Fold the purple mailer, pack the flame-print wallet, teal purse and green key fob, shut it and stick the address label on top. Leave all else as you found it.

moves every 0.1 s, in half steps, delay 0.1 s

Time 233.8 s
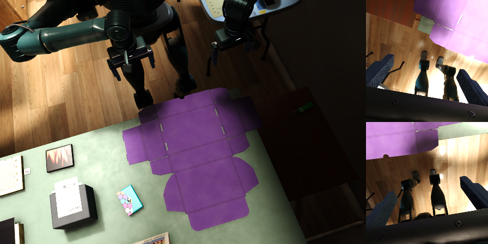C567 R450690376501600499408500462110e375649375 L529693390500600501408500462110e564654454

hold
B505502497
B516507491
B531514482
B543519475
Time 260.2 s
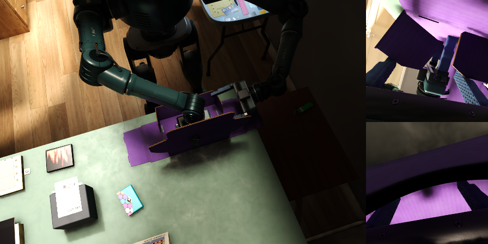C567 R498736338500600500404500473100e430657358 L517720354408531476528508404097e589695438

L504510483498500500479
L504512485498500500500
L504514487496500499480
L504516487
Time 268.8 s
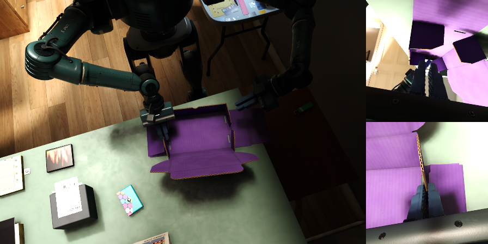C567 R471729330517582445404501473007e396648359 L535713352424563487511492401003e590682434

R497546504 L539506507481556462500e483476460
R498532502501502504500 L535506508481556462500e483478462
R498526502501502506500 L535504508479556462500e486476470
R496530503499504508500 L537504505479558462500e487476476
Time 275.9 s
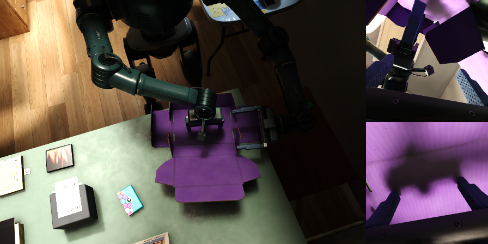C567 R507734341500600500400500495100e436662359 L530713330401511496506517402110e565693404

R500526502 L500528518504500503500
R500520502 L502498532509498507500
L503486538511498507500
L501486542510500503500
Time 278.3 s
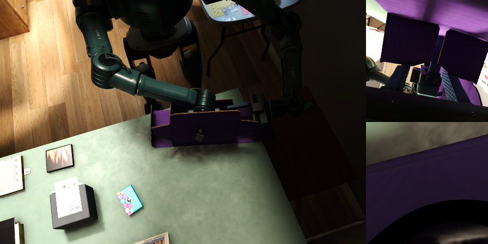C567 R506736341500600499400500497100e436663359 L527722348405531498503503400054e581695422

R500436502502500502460 L502512498
R501402496500500498460e491444507
R496400497502500500460e487444510
R473414495502500500460 L502520498
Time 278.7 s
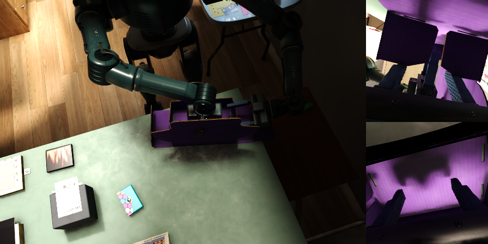C567 R506725342500600499400500496076e434657360 L528722347405530497504502400065e582695423

R447436495500500500460
R420466492500500500460
R406490494502500500460
R398502493502500502460
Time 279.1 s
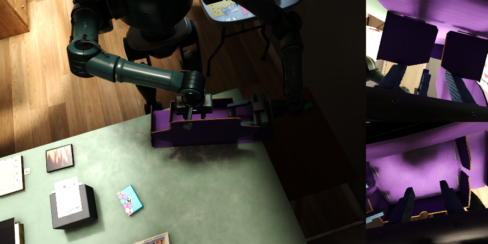C567 R495710341501600499400501496040e423648359 L528722347405530497504502400065e582695423

R398502493e405488502
R400502493e404490508
R398502493e405496512
R398504493
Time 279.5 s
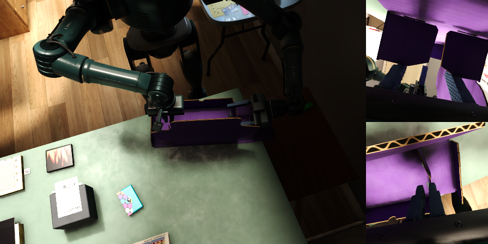C567 R474710341501600500400501496004e402646359 L528722347405530497504502400065e582695423

R402510495
R429540495502500498500
R459574497501500494500
R484596498501500492500e475540497
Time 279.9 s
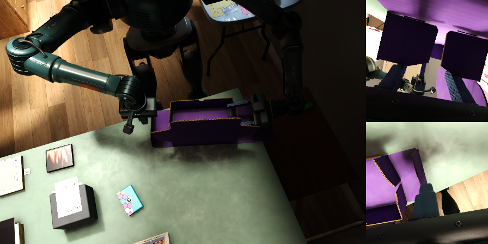C567 R454713340502600500400502496000e383648362 L528722347405530497504502400065e582695423

R496594499501500492500
R500562498
R502522498500500498500
hold
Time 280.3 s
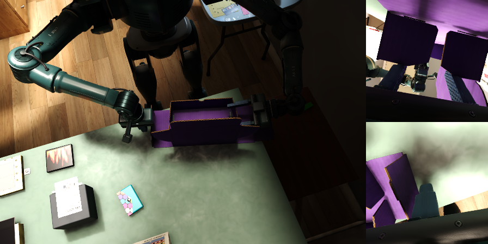C567 R452731340507600501400507496000e380656361 L528722347405530497504502400065e582695423

hold
hold
hold
R501502496
hold
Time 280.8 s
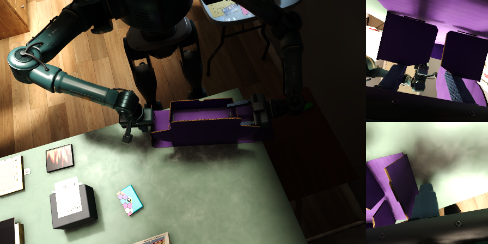C567 R452731340507600500400507496000e380656361 L528722347405530497504502400065e582695423

hold
R502500498
hold
hold
R510524497
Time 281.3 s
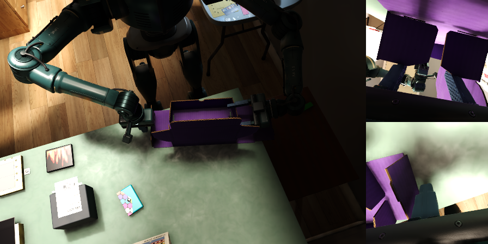C567 R452730340507600500400507496000e380656361 L528722347405530497504502400065e582695423

R518542498
R522534499
R522514499
R516502498
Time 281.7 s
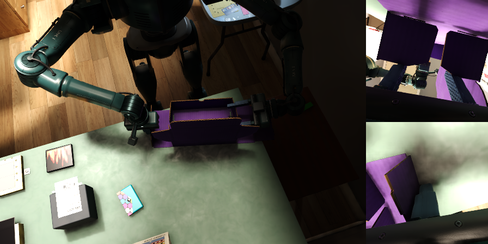C567 R455736340507600500400507496000e383659360 L528722347405530497504502400065e582695423

R512500498
R514488498
R516474498
R518466498
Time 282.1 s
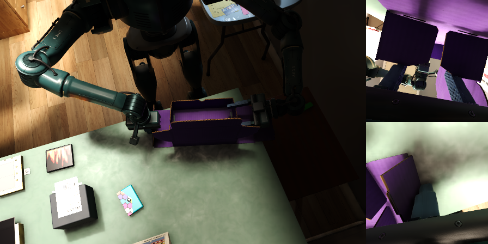C567 R456735340506600500400506496000e385659359 L528722347405530497504502400065e582695423

R522466497
R528468498501500492500
R532470498500500486500
R532478500501500480500
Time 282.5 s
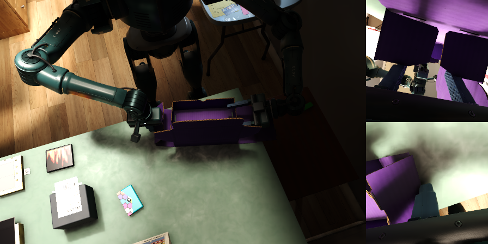C567 R460728340509600501400509496000e386656359 L528722347405530497504502400065e582695423

R534484500501500474500e479504507
R534494500502500467500e471514508
R532500500501500464500
R530504500501500464500
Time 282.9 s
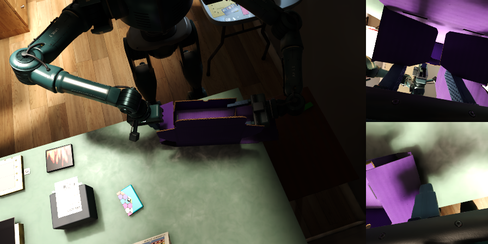C567 R465724340527596501404527496000e381657361 L528722347405530496505502400066e582695423

R530504500501500464500
R530504500503500461500
R528504500503500461500
R527504503501500464500
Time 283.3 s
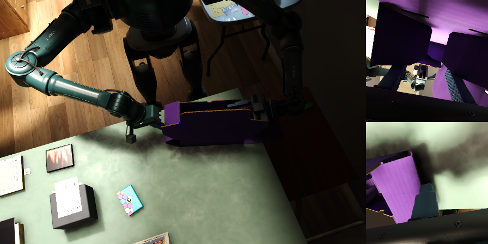C567 R470724340551586502414551496000e373664363 L528722347405531497504502400066e582695423

R524506501502500467500
R518504500501500478500
hold
hold
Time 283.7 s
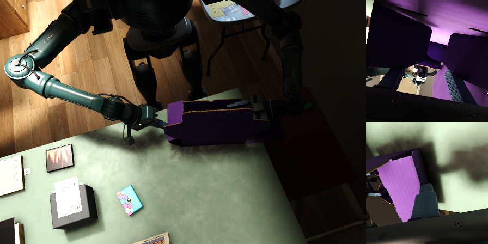C567 R473723340567574502426567497000e368670366 L528723347405531496505502400067e582695423

hold
hold
R516500500503500492500 L500514500504502499503
R526492501504500481510 L502516498
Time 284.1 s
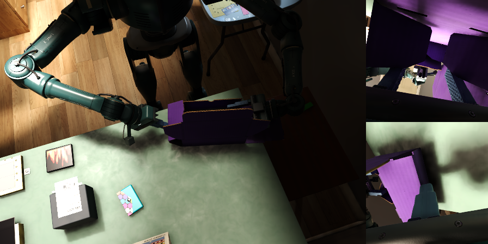C567 R473723340568574502427568496000e367671366 L528723347405531496505502400066e582695423

R533490502501500480507
R534490502502500486518
R529492502501500492500
R524494499500500498524
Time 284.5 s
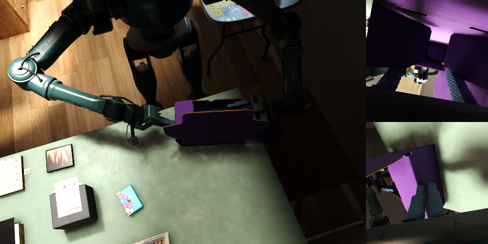C567 R479720341576565503435576497013e368674365 L528722347405531497503501400069e581695422

R520498499e517490490
R522500497500500502519e521488489
R524502499501500506500e524486487
R530506498501500510516e538486481
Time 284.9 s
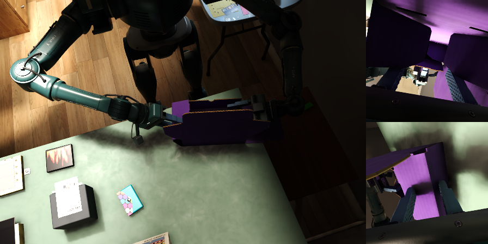C567 R483719341576565503435576497045e371672363 L528722347405531497503501400069e581695422

R532510500500500518500e551474477
R530514500500500528505
R526518499498500533500
R520520497497500537497
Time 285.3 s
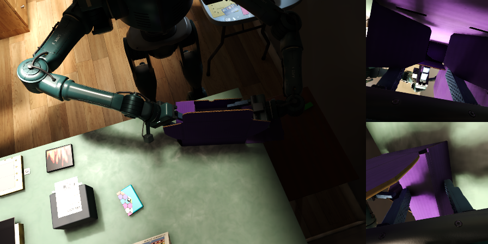C567 R489721341565576503424565497060e381667359 L528723347405531497503501400069e581695422

R512520498495500537500
R506518497493500537495
R502520498493500537500
R502518498494500535500
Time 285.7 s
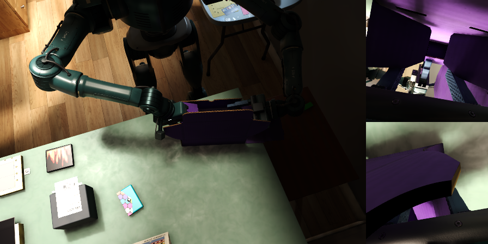C567 R491725341542591499409542495052e395659356 L528723347405531497503501400069e581695422

R502512498497502523500
hold
R502502498500500500500
hold
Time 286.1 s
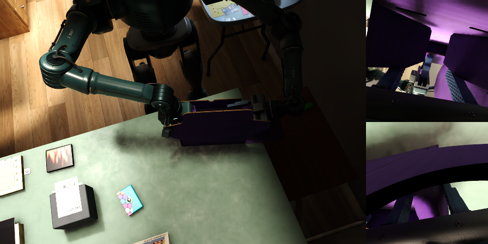C567 R491726341529596496404529495052e404655356 L528723347405531497503501400069e581695422

R502502498
R502504498498500502492
R500512498492500513500
R500520498483502526490e551472505
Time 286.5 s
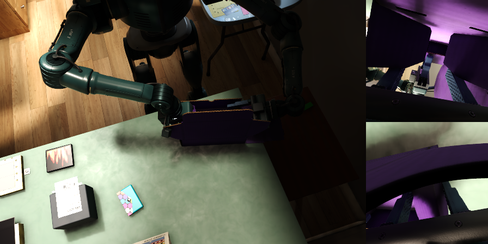C567 R490726341528596495404528495047e404655356 L528723347405531497503501400069e581695422

R500524498474504532490e570462511
R496522499468506530490 L504512497
R494518499460506521490 L504486497
R492510497455504514490 L508460499504496501460
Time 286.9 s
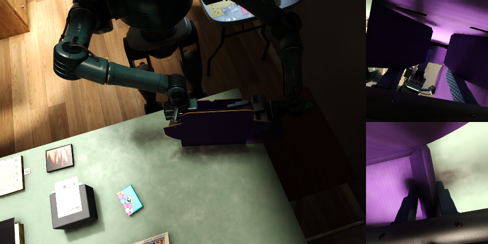C567 R489730341506597475400505495029e416648358 L528722347405531497503502400069e581695422

R488500500452502506490 L529450504500484502460
R484494500454500500490 L552464513498472502460
R490490501469500498490 L565480518499466504460
R496492501488500500491 L567492518499466504460
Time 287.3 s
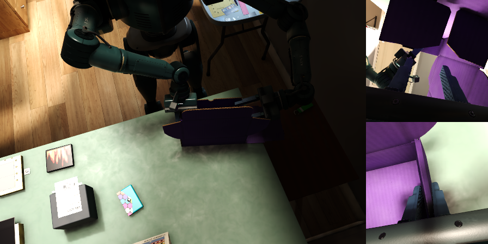C567 R487729341503583445400501495016e425641362 L536714349406530484517502402043e587692430

R498498498498500502493 L573498517496464503461e531486581
R500502498 L579506518496466503500e524484578
R500514500 L583520519497470504500
R500526500498500500496 L587538519495474507500
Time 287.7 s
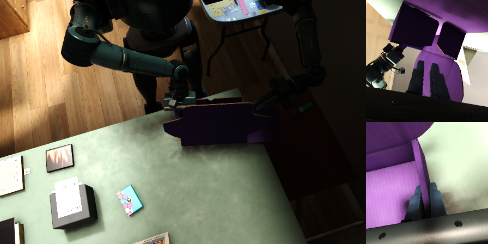C567 R486729341503582443400500496011e425640363 L552715353413528460542501409007e593690447

R500536500 L589552517497480506500
R500540502500500502500 L585560517497486504500
R500546502503502504500 L582564513497488504500
R498542500505502505500 L578562510497488506500
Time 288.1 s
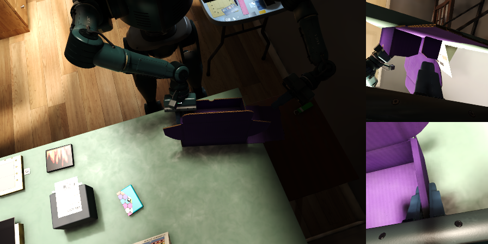C567 R486732341502581441400500496009e427642362 L570725357418523448554500416000e594692454

R498540500505504507500 L549540506499492504500
R498544500503506508500 L518516500
hold
R498540500
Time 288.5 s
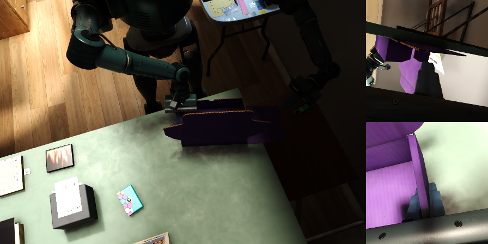C567 R486733341501581442400499497010e428643362 L578731359420520444558500418000e593696453

R498534500501504508500
R498526500
R498518498
R497512496
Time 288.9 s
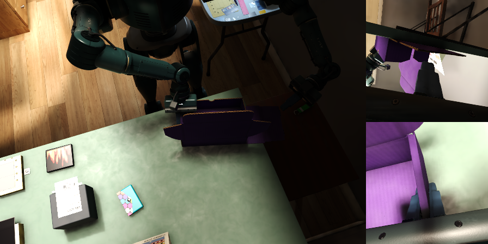C567 R486733341501582443400499497009e428643362 L578732358420521444558500418000e593696453

R496510488501496508500
R493510477499486506500
R490510471499482506500
R490510471499480506500e477508491
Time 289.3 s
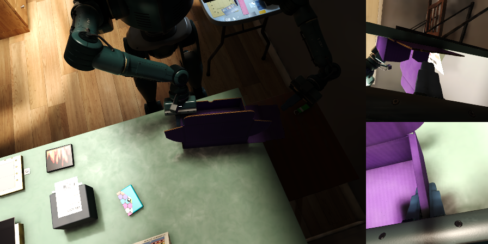C567 R486733338504582443400498490009e426643362 L578732358420521444558500418000e593696453

R490510471499478506500e468520486
R490510473499480504500e468518488
R491510481499488504500
hold
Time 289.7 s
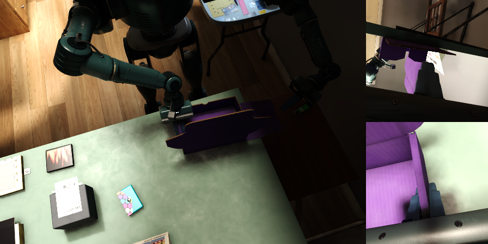C567 R485733333512582444403498477009e418645359 L578732358420521444558500418000e593696453

hold
hold
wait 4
R500504498498496500500
R502500498499492496500
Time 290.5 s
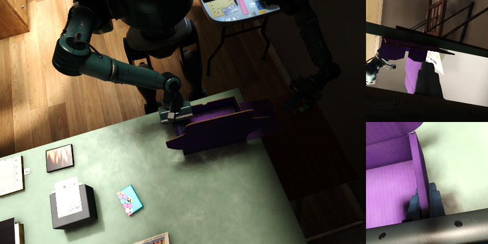C567 R485733333512582444403498476009e417645359 L578732358420521444558500418000e593696453

R500500498500494498495 L498500500
hold
hold
R502500500498500500505
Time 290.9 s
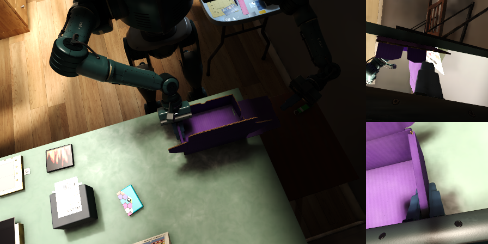C567 R485733333515582445404500473009e416645359 L578732358420521444558500418000e593696454

R500506500
R500514500498502502500
R498520500499502504500
R498526498497504504500e509526491
R496534499497504506500e511536489
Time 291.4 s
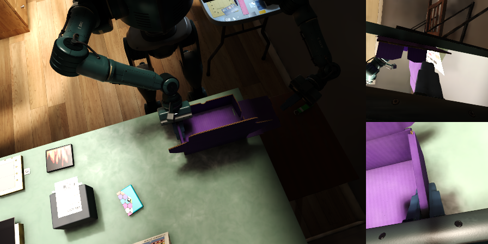C567 R485733333515582445404500473009e416645359 L578731358420521444558500418000e593696454

R496540499497506506500e517538490
Re517534492
hold
R496534499
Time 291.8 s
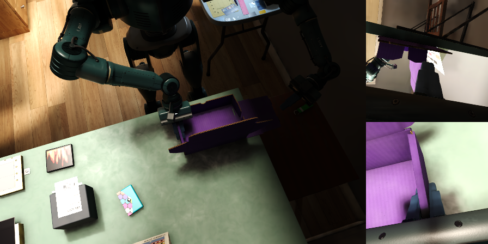C567 R485733333514582445404499474009e414649358 L578731359420521444558500418000e593696454

R496530499
R496528499
hold
hold
L471476492502506498540
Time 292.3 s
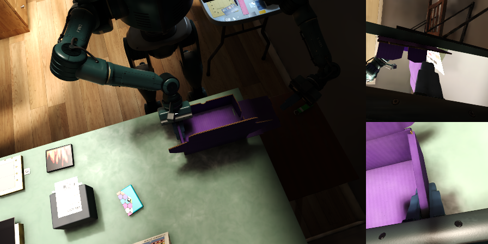C567 R485733333514582445404499474009e414649358 L578731359420521444558500418000e593696454

L438448488503514496540
R496528501497504506500 L424436488505518493540e508466499
L424440488505518493540
L419450484505518495540
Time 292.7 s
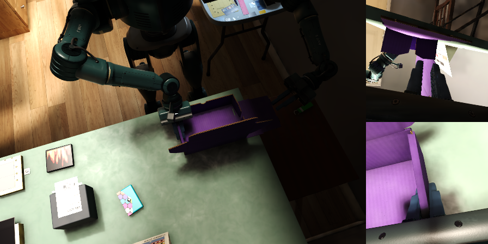C567 R485733333514582445404499474009e414649358 L567723357416524451551500414019e594692454

R496528499497504506510 L411464479505520495540
R498520498497504504504 L406484474505520495536
R500510498498502500500 L406502472506520497500
R502502498496498499500 L410514473506520499500
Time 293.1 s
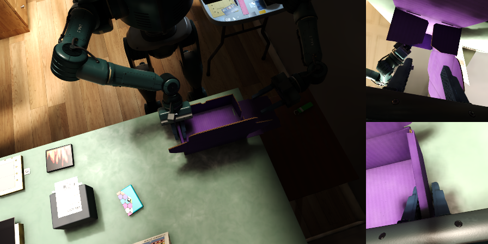C567 R485734333513583446403498474016e414649358 L549714353412529464538501408055e593690447

R501496496496498497500 L422524476504516499500
R499496496 L452536486502510500500e483514464
L481546494500504500486e490512483
L498536498
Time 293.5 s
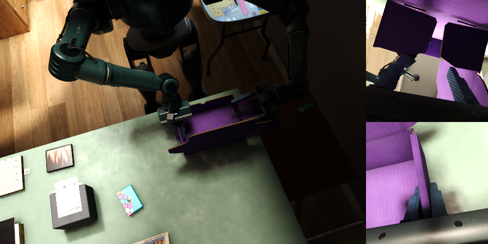C567 R485733332516582446404501473013e413648358 L533719349408531475527504404073e589693436

L502528502
hold
L500522502504500497500
hold
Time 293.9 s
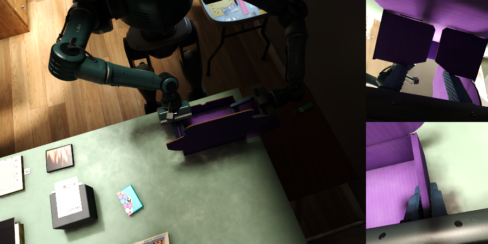C567 R485732332516582445404500473013e413648358 L533722348408530475527502404058e589694436

R502502498500500500496
hold
hold
R504502499500498500497
hold
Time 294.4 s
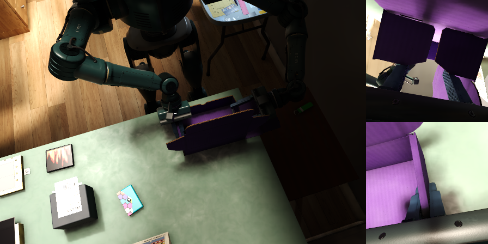C567 R485732332515582445404500473010e413648358 L532722348408530475527502404058e589694436

R504502499
hold
hold
hold
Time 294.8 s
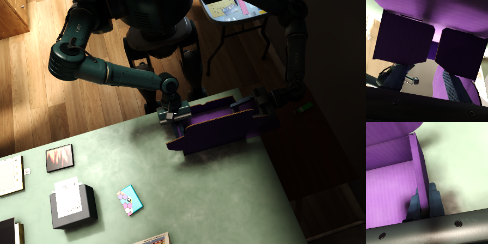C567 R484732332515582445404500473009e413648358 L532722348408530475527502404058e589694436

hold
R504510499500500500500
R504516499
R502524500498500502500
R502532500499502504500
R502538500
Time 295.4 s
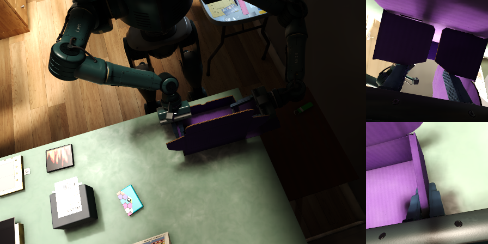C567 R484732332515582444404500473009e413648358 L532722348408530475527502404058e588694436

R502546500501502506500
R500552500501504506500
R500558500501504508500
hold
